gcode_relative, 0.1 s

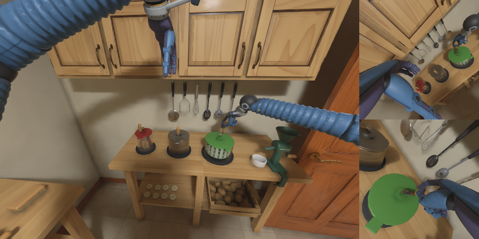R 806 -267 223, -8 -3 -100, 96 28 -9, 0, tips 34 90 107, 30 119 141, 6 31 68, -9 29 62. L 530 81 605, 0 0 -100, -100 0 0, 116, tips 15 27 139, 23 -111 142, 6 -111 142, -11 -112 137. Camera 92 7 634, 90 8 -43, 9 -100 0

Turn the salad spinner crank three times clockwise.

T1 G91 G1 X-8.9 Y-7.7 Z0.0
T1 M100 (index) -0.9 0.1 0.8
